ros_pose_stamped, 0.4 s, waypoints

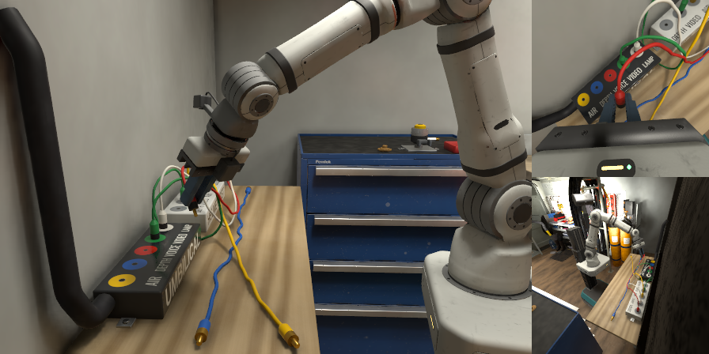R 602 203 163, 53 -14 -83, -42 -90 -11, 16. Camera 297 844 379, 25 -94 -25, -97 -26 0
pose: {position: {x: 0.6022, y: 0.2035, z: 0.1635}, orientation: {x: 0.932, y: -0.223, z: 0.287, w: 0.008}}
gripper: {position: 0.0160}

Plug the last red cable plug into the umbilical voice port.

pose: {position: {x: 0.6604, y: 0.2026, z: 0.1392}, orientation: {x: 0.892, y: -0.153, z: 0.424, w: 0.039}}
gripper: {position: 0.0003}
